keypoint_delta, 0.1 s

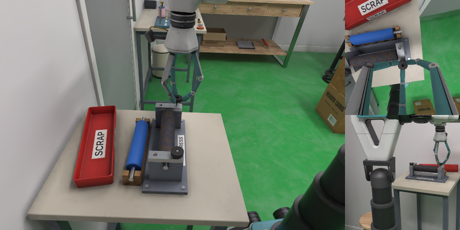R 28 344 540, 0 100 0, 66 0 76, 22, tips 0 -18 198, 16 9 199, -14 9 198. Camera 468, 2 60 80, 100 -3 0

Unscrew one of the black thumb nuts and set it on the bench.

R518487480505501518495500484t500515496i477487491m521492492
